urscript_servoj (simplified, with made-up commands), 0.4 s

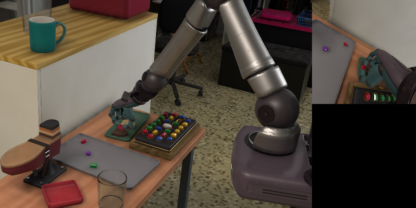R joints 33 41 9 109 38 -9 -40, 531 -217 836, 0 0 -100, 88 -48 0, 7, tips 18 31 107, 18 61 108, 7 43 63, -10 41 57, -22 42 51. Torso joints 665. Camera 209 1179 1584, 13 -90 -41, -98 -18 8
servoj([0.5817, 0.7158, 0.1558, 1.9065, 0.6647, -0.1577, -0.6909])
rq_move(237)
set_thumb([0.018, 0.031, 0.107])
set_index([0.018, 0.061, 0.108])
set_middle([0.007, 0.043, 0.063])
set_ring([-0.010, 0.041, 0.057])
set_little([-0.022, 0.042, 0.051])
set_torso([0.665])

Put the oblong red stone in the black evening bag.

servoj([0.3309, 0.6496, -0.2013, 2.0073, 1.2091, -0.2039, -0.7254])
rq_move(255)
set_thumb([0.018, 0.037, 0.104])
set_index([0.019, 0.054, 0.105])
set_middle([0.007, 0.045, 0.063])
set_ring([-0.010, 0.043, 0.056])
set_little([-0.021, 0.042, 0.051])
set_torso([0.664])
